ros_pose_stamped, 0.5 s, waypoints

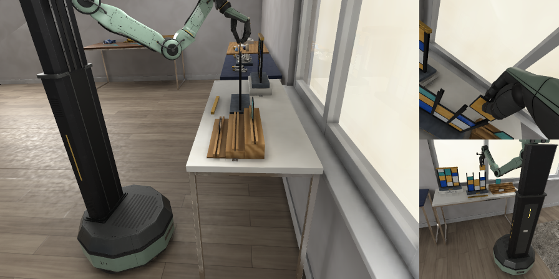R 684 374 1203, 4 0 -100, 99 13 4, 1, tips 20 45 149, 27 65 150, 5 65 150, -16 65 145. Base. Camera 876 -1089 1381, -23 86 -46, 97 23 -5
pose: {position: {x: 0.6843, y: 0.3744, z: 1.2027}, orientation: {x: 0.660, y: 0.751, z: 0.014, w: 0.014}}
gripper: {position: 0.0007}
thumb: {thumb_x: 0.0200, thumb_y: 0.0452, thumb_z: 0.1485}
index: {index_x: 0.0269, index_y: 0.0649, index_z: 0.1505}
middle: {middle_x: 0.0050, middle_y: 0.0652, middle_z: 0.1496}
ring: {ring_x: -0.0162, ring_y: 0.0654, ring_z: 0.1448}
base: {forward: 0.0000, left: 0.0000, turn_left: 0.000}

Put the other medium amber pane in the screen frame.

pose: {position: {x: 0.6845, y: 0.3750, z: 1.1946}, orientation: {x: 0.660, y: 0.751, z: 0.017, w: 0.014}}
gripper: {position: 0.0000}
thumb: {thumb_x: 0.0214, thumb_y: 0.0625, thumb_z: 0.1430}
index: {index_x: 0.0269, index_y: 0.0519, index_z: 0.1455}
middle: {middle_x: 0.0055, middle_y: 0.0612, middle_z: 0.1475}
ring: {ring_x: -0.0159, ring_y: 0.0648, ring_z: 0.1442}
